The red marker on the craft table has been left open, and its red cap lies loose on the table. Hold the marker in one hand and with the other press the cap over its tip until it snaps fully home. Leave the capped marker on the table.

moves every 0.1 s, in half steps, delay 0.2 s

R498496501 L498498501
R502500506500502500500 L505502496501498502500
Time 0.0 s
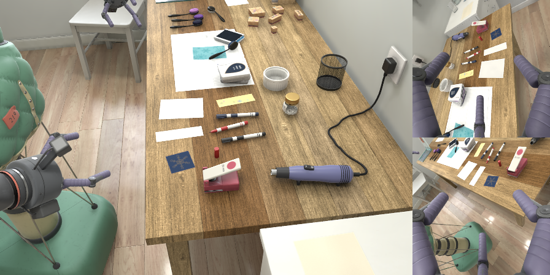C544 R435632367545548576587496451102e353542353 L434629518546539420411516456102e362530557

R510506513503506500500 L514508489502496506500
R524518529505512504500 L535520473505490514500
R542530546510520507500 L559536458510484523500
R556540561513526510500 L579550443513476528500
R566548571516532511500 L592558436518472531500
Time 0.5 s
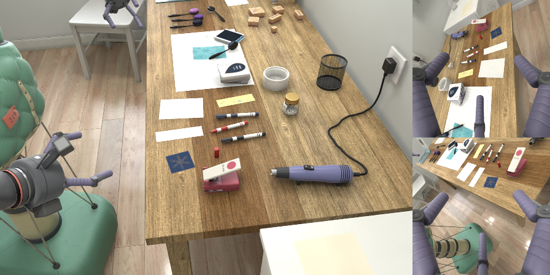C544 R437633369546547575586497449102e354543353 L436630516547541421412514455102e363531557

R569552575516534511500 L597562429521470532500
R569554578514536512460 L600562430523470530460
R570554580515536514460 L600564427523468528460
R570554580514536515460 L603564427525466526460
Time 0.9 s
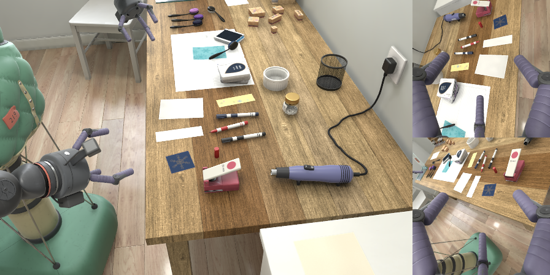C544 R446640379555544571577506437102e360546356 L450639507548554431417505445102e372533551

R572554579515536516500 L603564427527464522500
R572556579513536518500 L603562427526464518460
R572556579512536519460 L604560429527462512460
R572556579510536520464 L604560429527460510470
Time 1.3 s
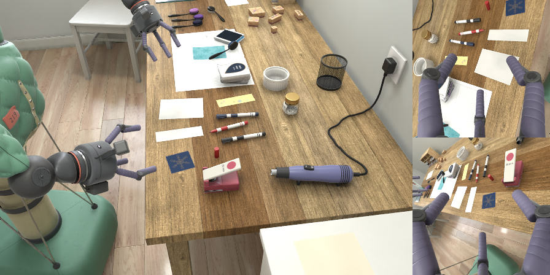C544 R458649391564543563563517425096e368551361 L466650496549569448427500432074e384537541

R572554579508536521500 L603560430528458507500
R569554578508536521500 L600560430528456504500
R568554577506536521500 L600558430527456500500
R567554575506536521500 L598556431525454496500
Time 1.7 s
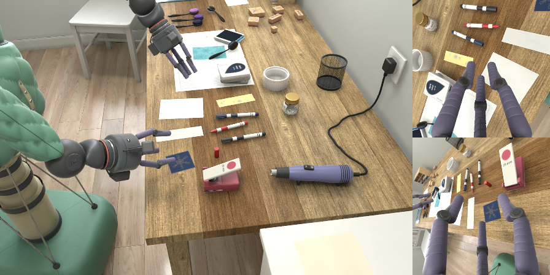C544 R469658403570547554546528416062e377557369 L482660485553579469442507419023e396546526

R565552573504536522500 L598554434524454492500
R565552573504534522500 L596554435523452490500
R560548570503532520500 L591550439522454489500
R555542563503530518500 L582546443517456490500
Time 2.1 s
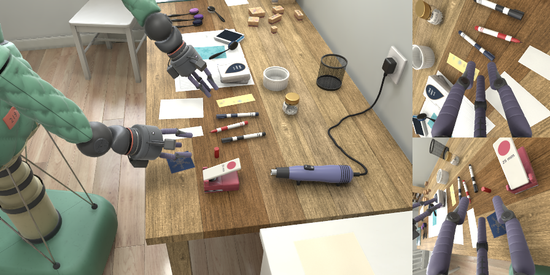C544 R480667414573554542526535410044e385563380 L498669474557582493462518409023e403562508

R544532552502526516500 L564536452514464492500
R532522539501520512500 L545526466510474493500
R519512526 L527514480506484495500
hold
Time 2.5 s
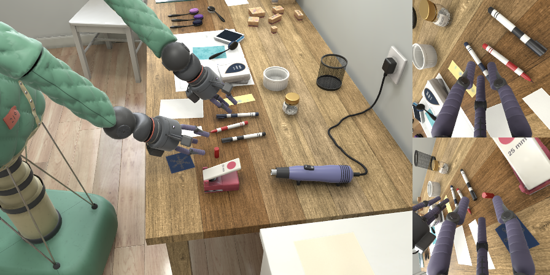C544 R489675424573561531507538408044e390570392 L512677465560579514485529405023e409581490

R502500506
L500498500500498497500
hold
R498496501500500500500
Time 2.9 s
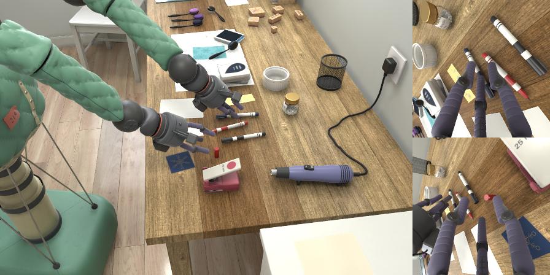C544 R492677427573563528501539408044e391572396 L515680462560577521492532405023e410589485

hold
L496496501
hold
R497498502
hold
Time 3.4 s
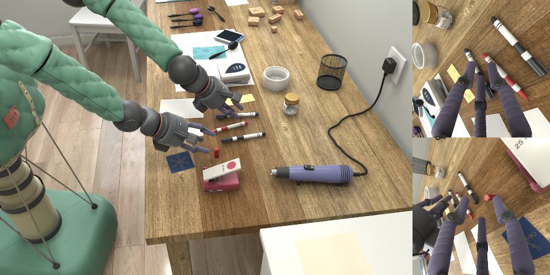C544 R492677427573563527501539408044e391572396 L515680462560577521493532405023e410589484

hold
L495492504
hold
hold
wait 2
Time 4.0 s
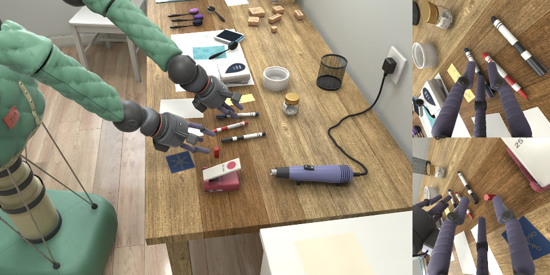C544 R492677427573563527501539408044e391572396 L515679463560577521493532405023e410589485

R501500502 L500502503
R505506504 L502508503
R513518508 L511520504
R520530510 L518530507
R527538512 L523540508500502500500
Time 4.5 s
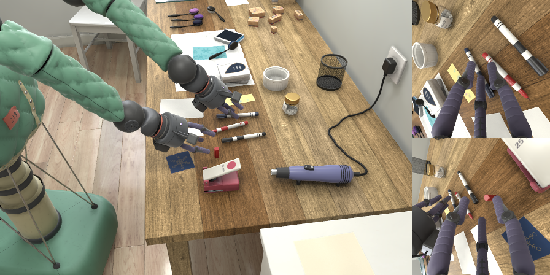C544 R492677428573563527501539408044e392573396 L515680463560577521493532405023e410589485

R530540513 L524544509
R527538512 L523540508
R523532510 L519536508
R518524507 L513526508
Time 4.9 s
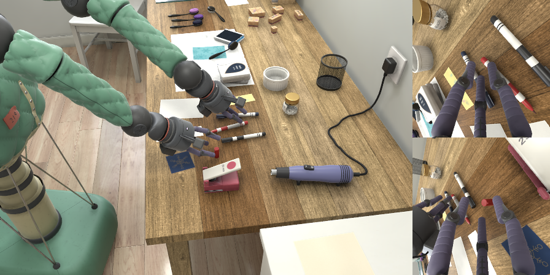C544 R496683429572563528501539408044e395579398 L519686464560577521492532406023e411597484

R512516506 L508516507
L502506503
hold
hold
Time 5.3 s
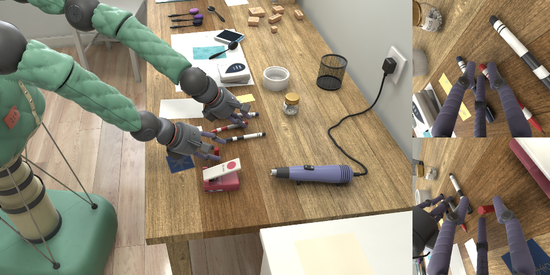C544 R500688430573563528501539408044e397585400 L522691465560577521492532406023e412606482

R498498501500500500460 L498500501500500500476
R498498501500500500460
R498496501500500500460 L497500502
hold
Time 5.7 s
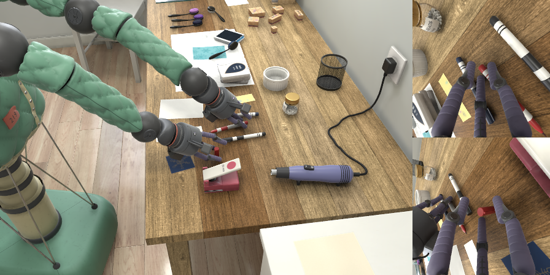C544 R500689430573563528501539408044e398586400 L522691465560577521492532406023e412607482

hold
R497496502500500500462
hold
hold
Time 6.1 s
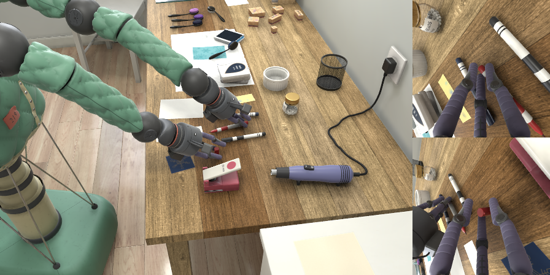C544 R501689430573563528501539408022e398586400 L523692465560577521492532406015e412608482

hold
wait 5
R494494502
R494492502
hold
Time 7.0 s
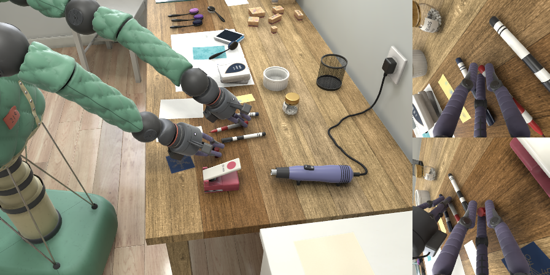C544 R500689430573563528501539408016e398586400 L523692465560577521492532406014e412608482

hold
hold
R497484502 L494482502
R496468501 L494464502
R496440498506504501500 L489430498495496496500
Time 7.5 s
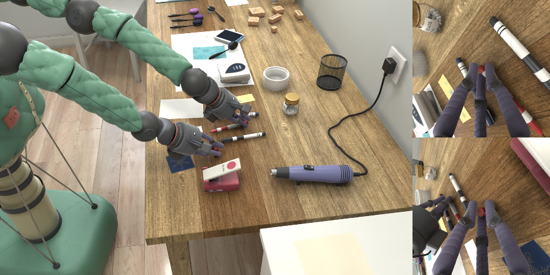C544 R500688431572563528501539408016e397585400 L523692465560577521492532406014e412608482

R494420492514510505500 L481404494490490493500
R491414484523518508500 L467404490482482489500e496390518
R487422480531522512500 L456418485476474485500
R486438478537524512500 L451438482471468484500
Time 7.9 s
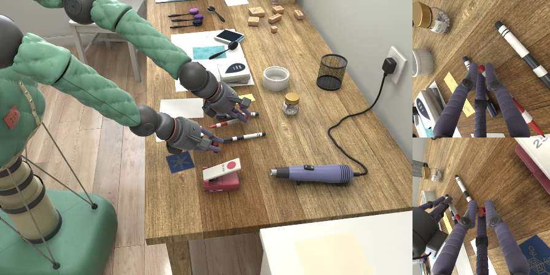C544 R500682430573563528499541409016e396579399 L522684464561577520494530405014e412599484

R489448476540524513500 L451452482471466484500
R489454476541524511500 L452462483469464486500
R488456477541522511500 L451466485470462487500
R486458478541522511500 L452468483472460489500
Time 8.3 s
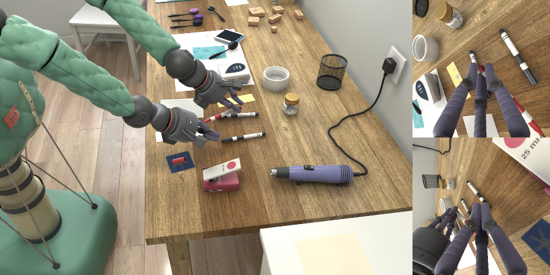C544 R499671427572562530486556418002e395569395 L515673462564574519510517402014e409584486

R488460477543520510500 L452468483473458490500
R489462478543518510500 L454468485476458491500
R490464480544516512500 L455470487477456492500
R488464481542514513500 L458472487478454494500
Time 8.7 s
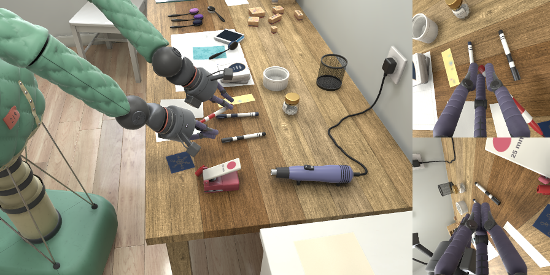C544 R497665423573559535473571435002e394564390 L508669459565573521531500405014e405578485

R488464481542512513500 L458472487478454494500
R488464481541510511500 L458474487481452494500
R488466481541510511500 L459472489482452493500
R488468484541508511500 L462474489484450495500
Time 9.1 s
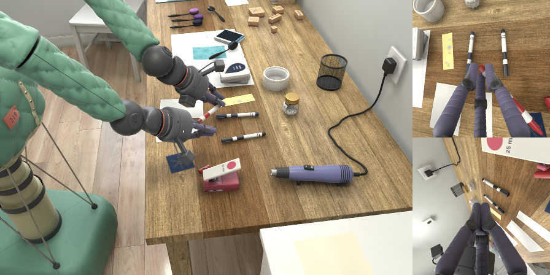C544 R496660419572555542464582455002e393561385 L502665456562574527552487416014e401574482

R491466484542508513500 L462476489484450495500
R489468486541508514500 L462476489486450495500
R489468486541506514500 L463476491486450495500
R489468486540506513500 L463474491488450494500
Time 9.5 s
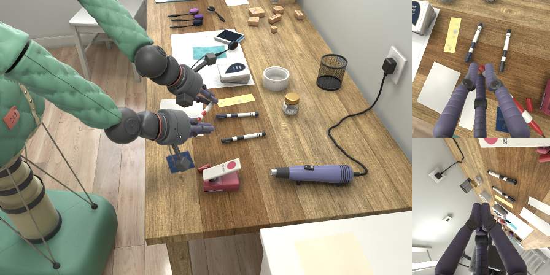C544 R495655416571549550456587476002e392560380 L496661454556575536571478434014e399573478

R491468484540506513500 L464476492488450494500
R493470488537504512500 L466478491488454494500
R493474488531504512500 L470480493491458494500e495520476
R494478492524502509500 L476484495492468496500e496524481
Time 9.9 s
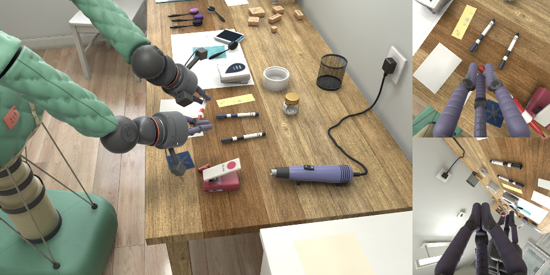C544 R493651414570543557449586497002e390560377 L491658453548576544586472457014e398573474

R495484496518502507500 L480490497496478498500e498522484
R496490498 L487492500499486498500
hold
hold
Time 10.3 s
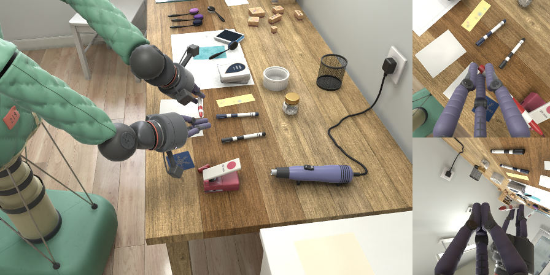C544 R493648412568538562445583510002e389561374 L487656451540577549591468475014e397575471

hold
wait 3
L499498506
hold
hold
